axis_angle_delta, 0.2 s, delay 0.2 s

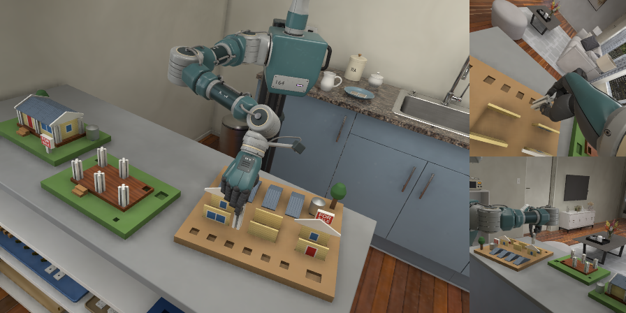R 680 -161 990, 1 -1 -100, 92 -40 1, 6, tips 15 32 124, 15 62 125, 7 44 71, -10 40 63, -22 39 57. Base. Camera 1323 -264 1538, -85 9 -53, 1 99 15

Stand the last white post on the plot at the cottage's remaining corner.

position: -5.2 -9.2 1.5; rotation: -0.06 0.10 -0.99 2.4; gripper: 0.2; thumb: 0.0 0.3 0.0; index: 0.0 -0.2 -0.1; middle: 0.0 0.0 0.0; ring: -0.1 0.0 0.0; little: 0.0 0.0 0.0
base: 0.0 0.0 0.0
